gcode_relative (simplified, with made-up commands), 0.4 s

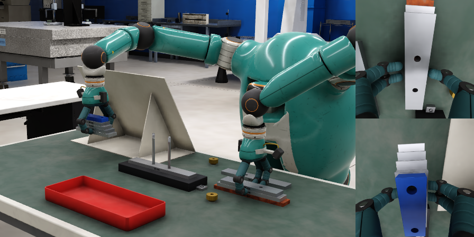R 589 -284 90, -1 0 -100, -98 -18 1, 29, tips 0 -25 130, 12 22 131, -12 21 131. L 436 226 10, 2 0 -100, 98 19 1, 44, tips 0 32 131, 12 -29 131, -12 -29 131. Base. Camera 1453 1155 499, -62 -75 -21, -77 64 1

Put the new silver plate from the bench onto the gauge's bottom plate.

T1 G91 G1 X0.0 Y0.0 Z0.0 A0.0 B0.0 C0.0 S14.5
T2 G91 G1 X-29.3 Y-25.6 Z54.6 A0.0 B0.0 C0.0 S47.7
T2 M100 (thumb) 0.0 -2.8 -1.5
T2 M100 (index) 0.0 1.8 -0.4
T2 M100 (middle) 0.0 1.7 -0.4
